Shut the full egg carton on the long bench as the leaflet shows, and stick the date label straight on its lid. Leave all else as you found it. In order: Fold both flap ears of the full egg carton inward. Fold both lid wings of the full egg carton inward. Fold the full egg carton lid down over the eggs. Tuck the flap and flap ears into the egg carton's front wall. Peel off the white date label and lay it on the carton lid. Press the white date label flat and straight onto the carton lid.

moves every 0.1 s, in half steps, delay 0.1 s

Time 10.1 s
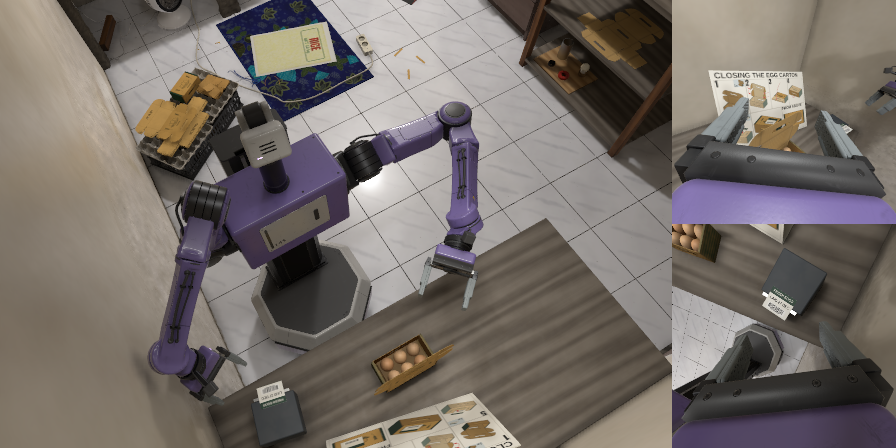C563 R412820301541591489451512414094e413732377 L540793341467507406406499533094e562797476

hold
B500500502
B500500507
B500500514
B499500522
B499500530
R502500501 L500500503 B499500537
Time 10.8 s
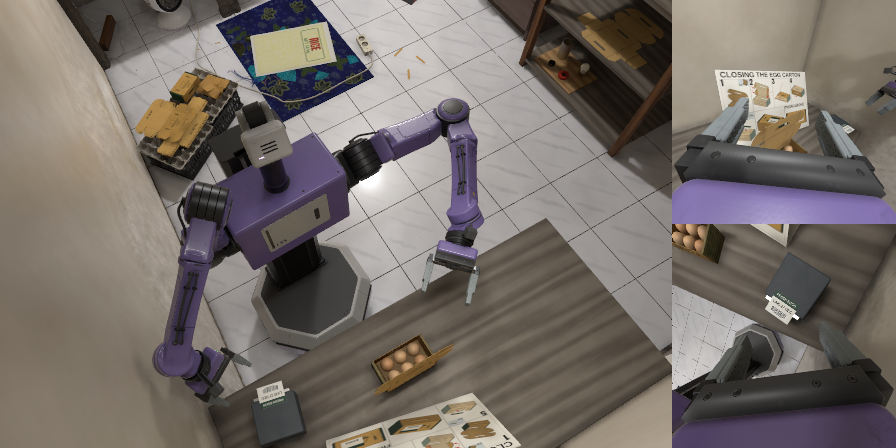C563 R417820300542591491454512412094e416732377 L544793345471507405404499529094e559797483

B499500543
R503500500 L502500501 B498500550
B498500556
B498500562
L500498503 B498500567
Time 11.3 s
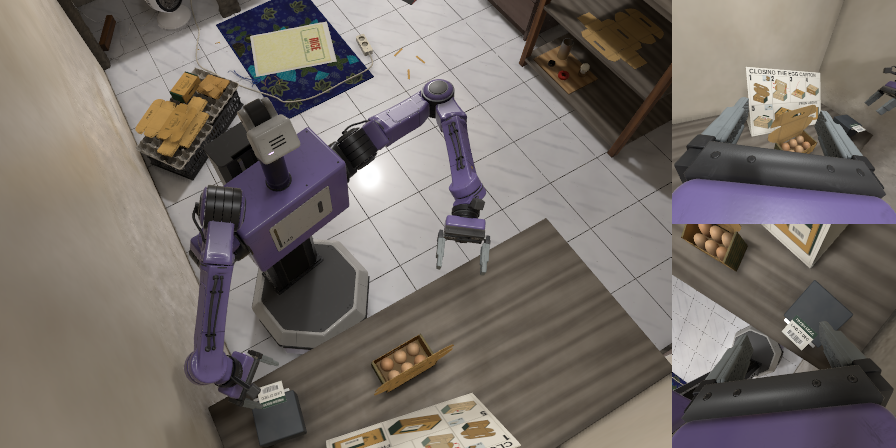C563 R439820300542591498469512406094e425732375 L556793366487507401401499513094e547798505

B497500573
R502500501 L500500503 B497500577
B497500581
B497500584
B497500587
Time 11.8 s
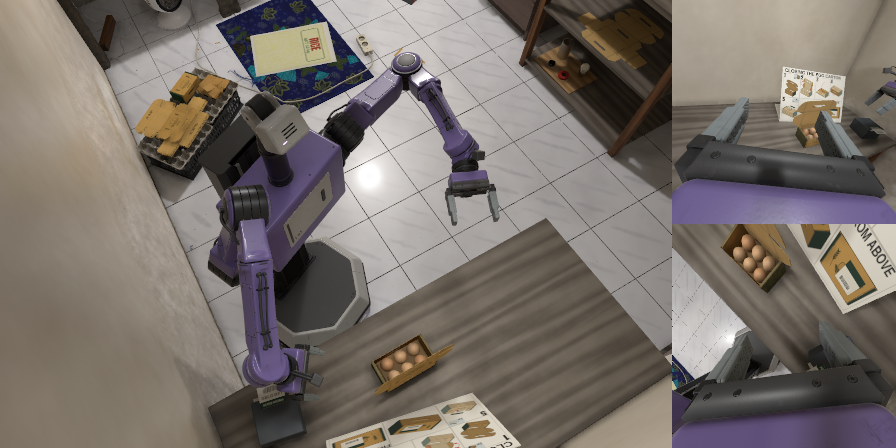C563 R472820307541591509495512401094e439732376 L568793401513507401401499487094e522798534

B497500589
B497500591
B497500593
B497500594
B497500593
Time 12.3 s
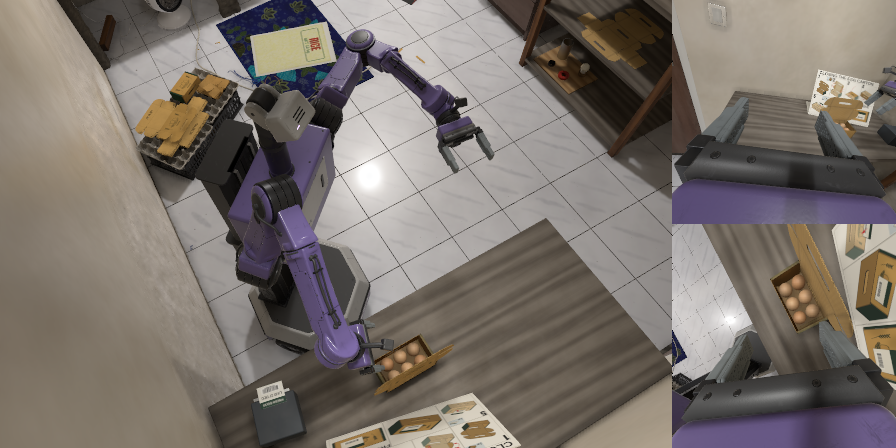C563 R507820326537591521526512404094e455732382 L570793446543507410410499457094e485798558

B497500592
B497500590
B497500589
B497500586
B497500583
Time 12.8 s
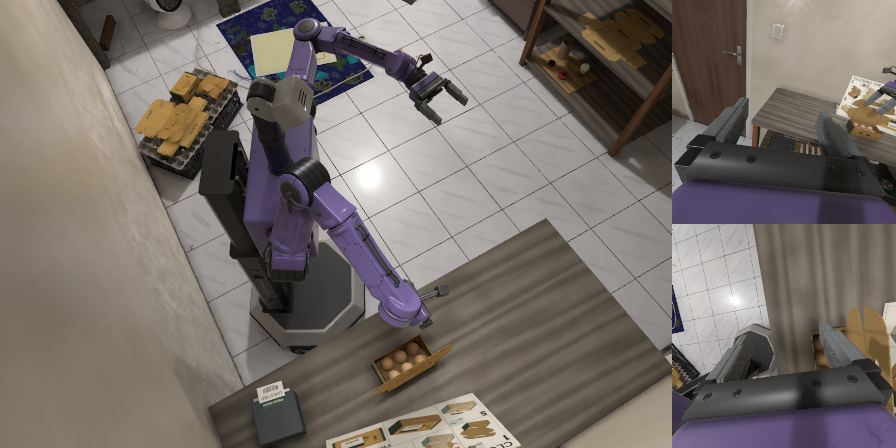C563 R535820355528591532554512417094e468732392 L558793488569507428428499431094e443798569

B497500579
B497500575
B498500570
B498500564
R501500498 L501500498 B498500558
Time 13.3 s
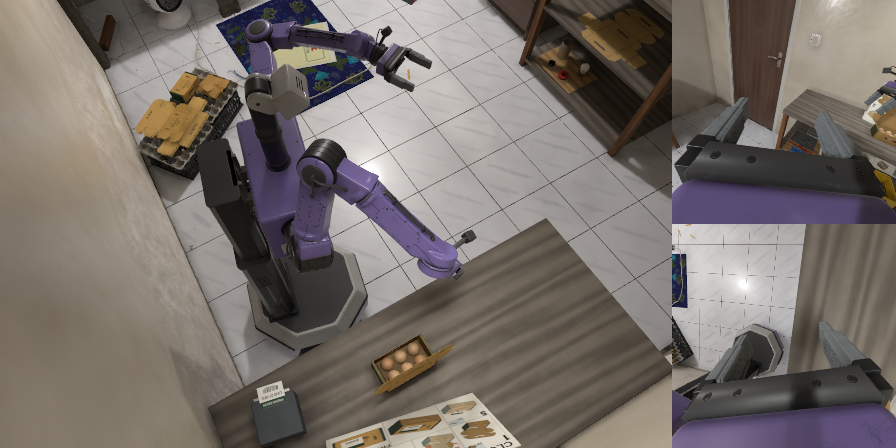C563 R551820385519591538574512434094e476732403 L538793520585507448448499415094e407798568

B498500552
R500500497 B498500546
B498500539
R500500497 L501500498 B499500532
B499500525
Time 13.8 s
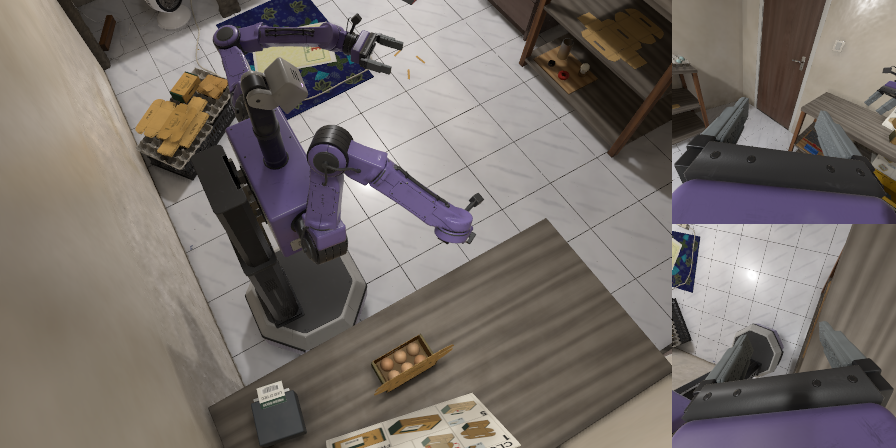C563 R556820406513591540584512447094e480732411 L521793536593507463463499407094e386798562

B499500517
R500500497 L504500498 B499500510
B503500503
B512500500
B526500499
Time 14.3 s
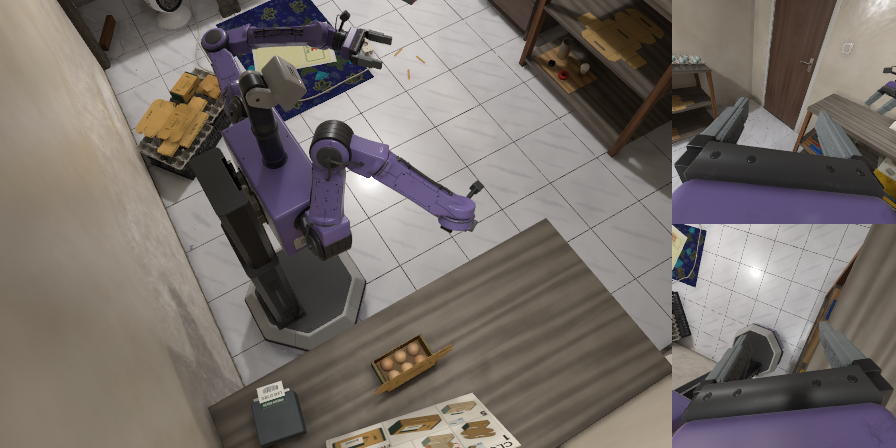C563 R557820411511590541586512451094e481732413 L517792540594507467467500406094e383797562

B540500499
B552500498
B561500498
B566500499
B566500500
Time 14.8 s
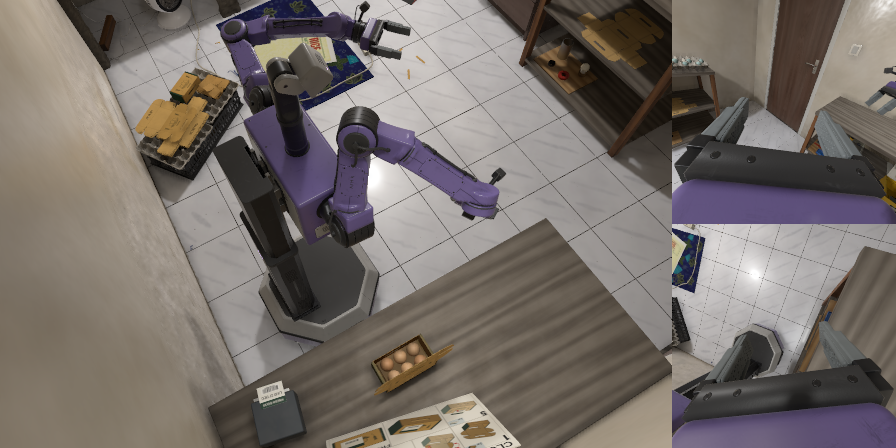C563 R577820423511591541586512451094e504732426 L537793552594507467467499406094e405797575

B563500500
B557500500
B548500500
B535500500
B520500500
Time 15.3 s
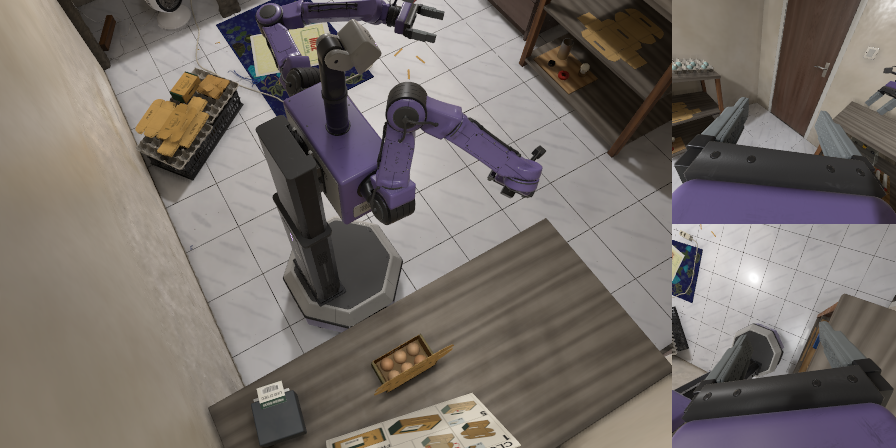C563 R602820438510591541586512451094e526732439 L562793567594507467467499406094e428797588

B506500499
B500500495
B499500489
B500500481
B500500474
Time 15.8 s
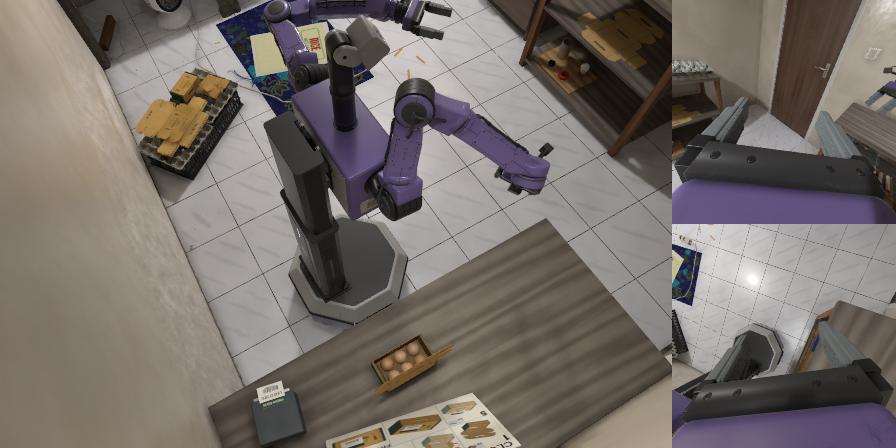C563 R603819436512590541585512449094e527732439 L566792565593507465465500406094e433797590

R503502500 B500500467
L500498497 B500500460
L498498496 B500500453
R500500497 B500500448
B500500442
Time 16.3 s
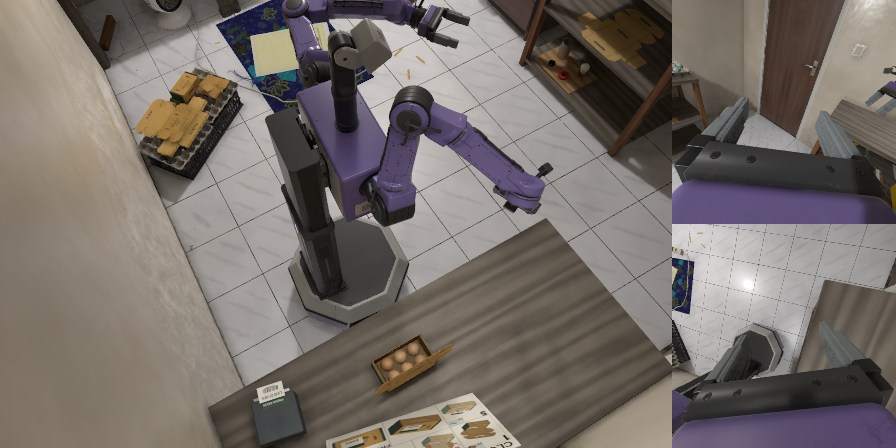C563 R599820419517591539578512438094e523732431 L580793553588507453453499412094e452797595

L501500498 B500500437
B500500431
L500498497 B500500427
B500500423
R498500499 L501500498 B500500419
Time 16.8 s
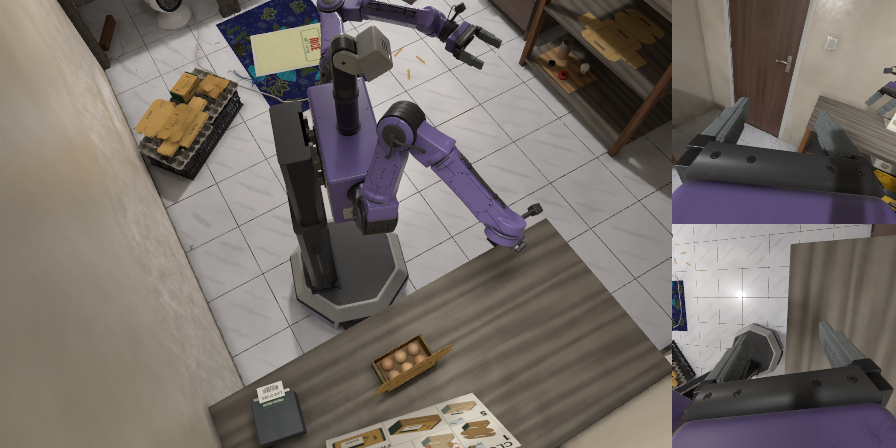C563 R587820391525591534561512422094e515732420 L598793526575507434434499425094e485797596

L501500498 B500500416
B500500413
B500500411
B500500409
B500500408
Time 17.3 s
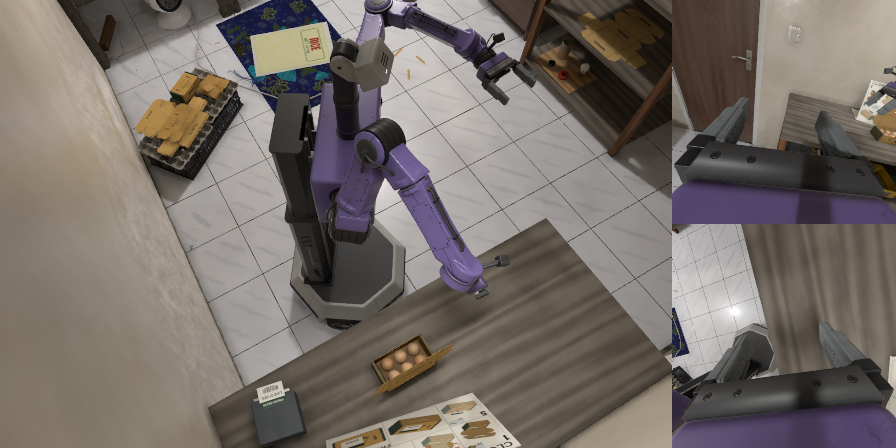C563 R561820361534591525536512407094e501731410 L612793486552507415415499448094e525797587

R498500499 B500500407
B500500406
B500500407
B500500408
B500500409
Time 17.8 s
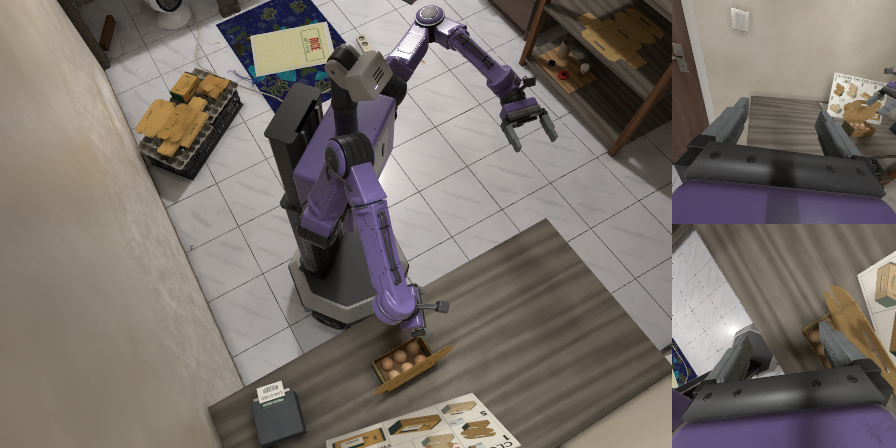C563 R525820339540591513505512401094e484731404 L613793441523507403403499477094e562797565

B500500411
B500500414
B501500417
B501500420
B500500424
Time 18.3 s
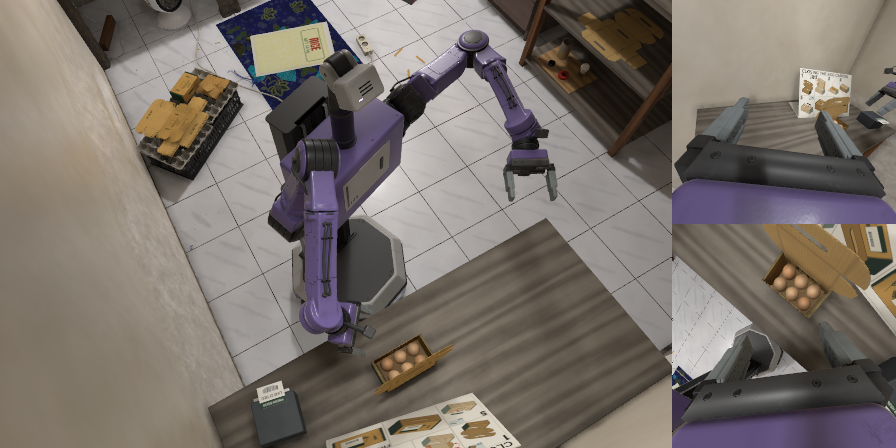C563 R487820329543590500475512404094e467731404 L601793401493507401400499507094e589797534

R501500498 B500500429
B500500434
R502498501 B500500439
L502500501 B500500444
B500500450
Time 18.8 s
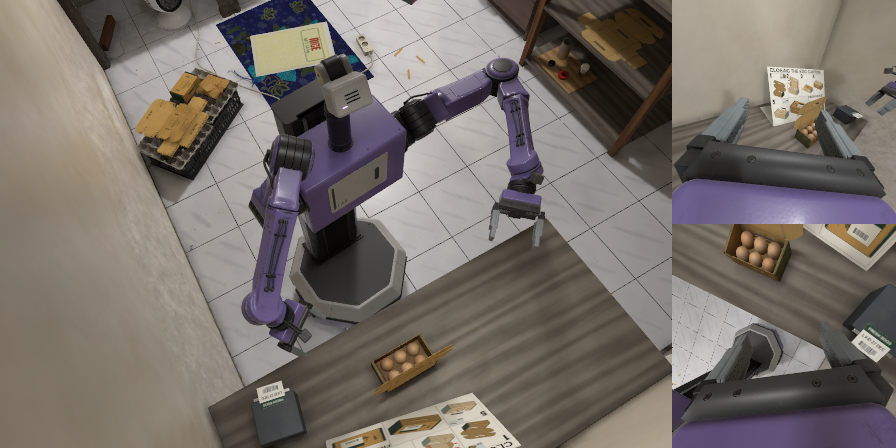C563 R456820330541591490453512413094e454731407 L584793373470507405405499530094e603797506

B500500456
B500500463
R500500500 B500500469
R501500498 L502500501 B500500476
B500500483
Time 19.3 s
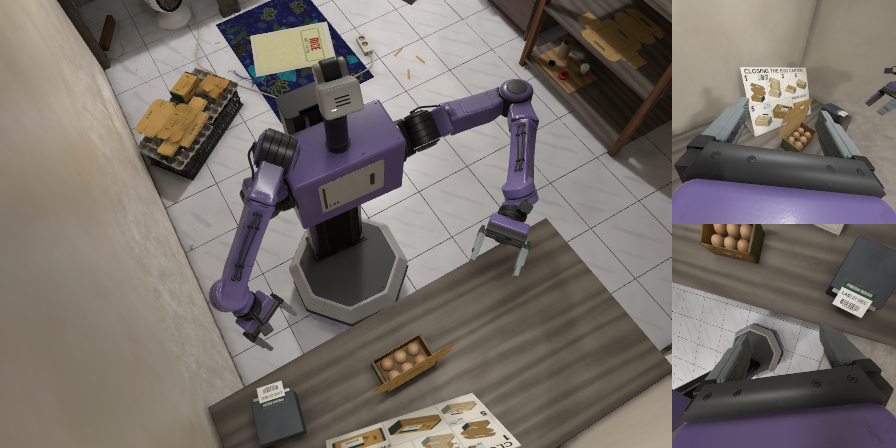C563 R439820334540591485442512420094e448731410 L571793359457507410410499543094e607797490

R503500500 L503500502 B500500491
hold
hold
hold
hold
